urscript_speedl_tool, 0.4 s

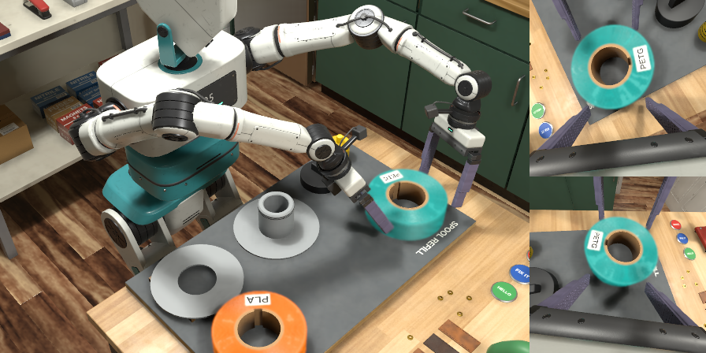R 220 1139 1117, 50 86 9, 39 -13 -91, 128. L 392 1140 1192, -17 96 -21, -38 13 91, 128. Base. Camera 1203, -1 68 73, 100 2 0

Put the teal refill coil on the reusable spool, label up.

speedl(in_tool([0.010, -0.005, 0.045, 0.00, 0.00, 0.00]), a=5) # right
rq_move(0) # right
speedl(in_tool([0.021, 0.003, 0.041, 0.00, 0.00, -0.02]), a=5) # left
rq_move(0) # left
set_base([0.000, 0.000, 0.000])
